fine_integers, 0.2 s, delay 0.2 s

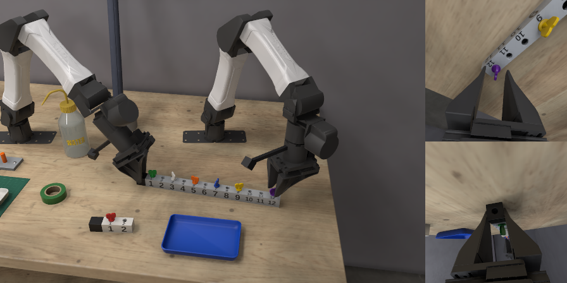R 279 93 20, 15 59 -79, -97 25 -1, 25. L 361 438 45, 0 -1 -100, -95 -31 0, 32. Camera 1117 256 710, -82 3 -57, 3 100 1
27883,9315,1965,-15798,20258,5326,2467,36138,43845,4499,25400,-18413,58,3246

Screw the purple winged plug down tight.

27872,9296,1965,-15796,20263,5326,1434,36128,43855,4468,25527,-18277,71,517
